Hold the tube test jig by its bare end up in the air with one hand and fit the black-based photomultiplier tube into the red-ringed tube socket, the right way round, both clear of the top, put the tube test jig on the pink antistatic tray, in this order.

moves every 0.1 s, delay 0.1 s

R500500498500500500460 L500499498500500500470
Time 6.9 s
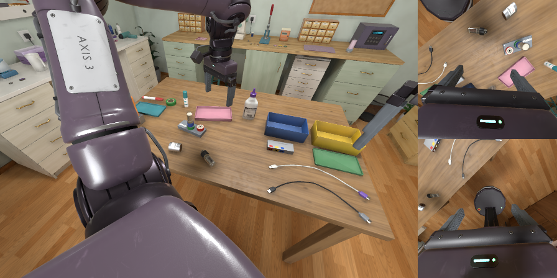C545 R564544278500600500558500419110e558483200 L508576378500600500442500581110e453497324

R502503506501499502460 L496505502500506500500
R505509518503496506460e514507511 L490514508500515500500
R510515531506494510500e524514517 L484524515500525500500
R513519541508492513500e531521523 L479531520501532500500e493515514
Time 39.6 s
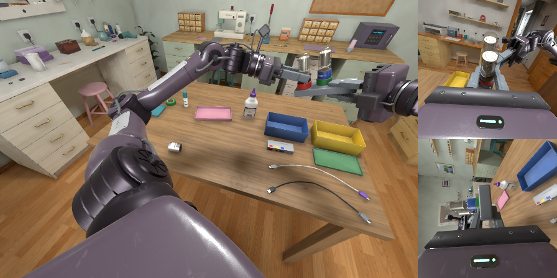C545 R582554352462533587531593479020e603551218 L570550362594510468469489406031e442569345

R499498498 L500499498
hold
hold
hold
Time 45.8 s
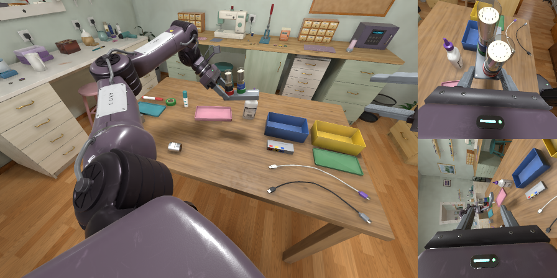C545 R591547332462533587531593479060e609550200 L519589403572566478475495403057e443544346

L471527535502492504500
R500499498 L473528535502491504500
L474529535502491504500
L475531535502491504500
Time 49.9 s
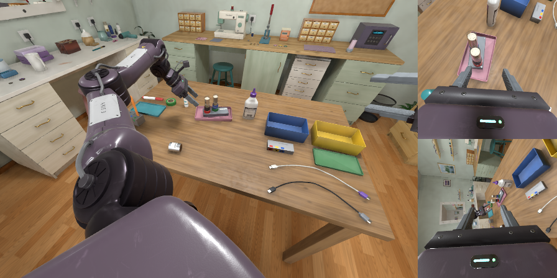C545 R591546332462533587531593479060e609550201 L485605422565576506509500400070e433551342

L498492493
hold
hold
hold
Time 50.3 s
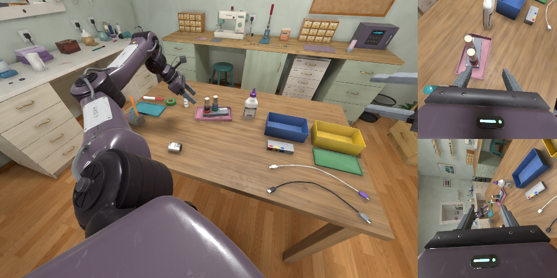C545 R591547332462533587531593478060e609550201 L484601418565576505509500400070e430552341

hold
hold
hold
hold
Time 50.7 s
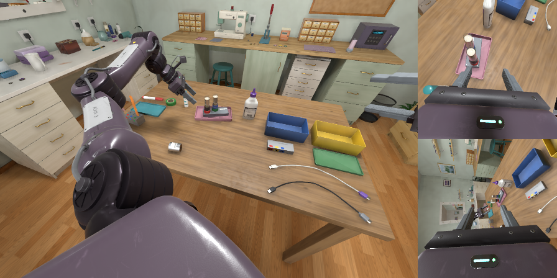C545 R591547332462533587531593479060e609550201 L484601418565576505509500400070e430552341

hold
hold
hold
hold
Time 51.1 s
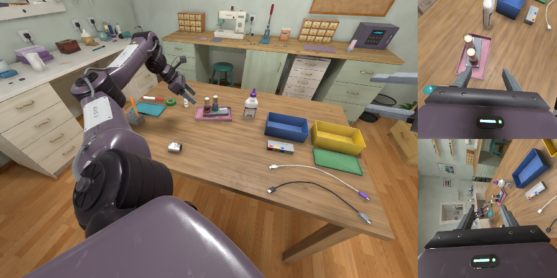C545 R591547332462533587531593478060e609550201 L484601418565576505509500400070e430552341

done
